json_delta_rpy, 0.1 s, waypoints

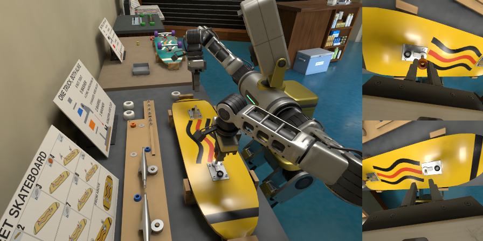R 305 -134 208, 0 26 -97, -1 -97 -26, 31. L 309 220 144, 0 -26 -97, -1 -97 26, 24. Base. Camera 518 749 645, -14 -82 -56, -99 17 -1

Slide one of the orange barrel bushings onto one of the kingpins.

{"right": {"position": {"x": 0.0, "y": -0.2, "z": 0.0}, "rotation": {"roll": -0.4, "pitch": 0.0, "yaw": 0.0}}, "left": {"position": {"x": -0.8, "y": -4.0, "z": -15.1}, "rotation": {"roll": 0.4, "pitch": 0.2, "yaw": 0.0}, "grip": 0.00}}
